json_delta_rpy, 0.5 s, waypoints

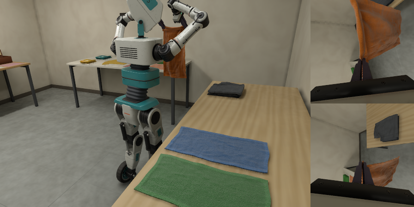R 490 -115 1369, 75 0 -67, -67 0 -75, 5. L 489 114 1369, 75 1 -66, -66 0 -75, 4. Base. Camera -1128 -1104 1436, 72 60 -36, 63 -78 -3

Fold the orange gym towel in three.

{"right": {"position": {"x": 2.3, "y": -0.3, "z": -1.2}, "rotation": {"roll": -0.1, "pitch": 0.4, "yaw": 0.0}, "grip": 0.00}, "left": {"position": {"x": 3.2, "y": 0.0, "z": -0.9}, "rotation": {"roll": -0.2, "pitch": 0.5, "yaw": 0.0}, "grip": 0.00}, "base": {"forward": -9.2, "left": 0.0, "turn_left": -1.5}}
